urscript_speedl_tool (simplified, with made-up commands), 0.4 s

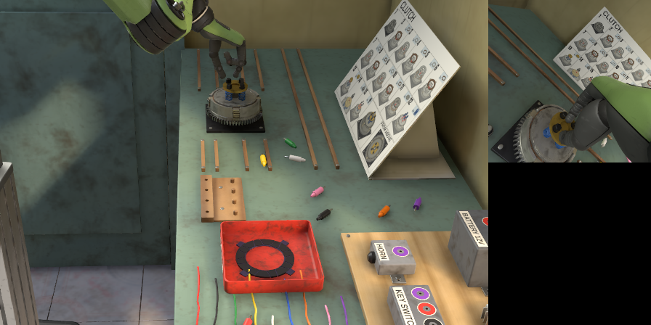R -15 693 1523, 6 99 -11, 98 -4 18, 7, tips 15 32 124, 15 63 126, 6 44 74, -10 40 66. Base. Camera 814, 2 53 85, 100 -3 0

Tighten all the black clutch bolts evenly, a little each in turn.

speedl(in_tool([0.016, 0.002, 0.032, -0.08, -0.13, -0.61]), a=5)
rq_move(237)
set_thumb([0.000, 0.000, 0.000])
set_index([0.000, 0.000, 0.000])
set_middle([0.000, 0.000, 0.000])
set_ring([0.000, 0.000, 0.000])
set_base([0.000, 0.000, 0.002])
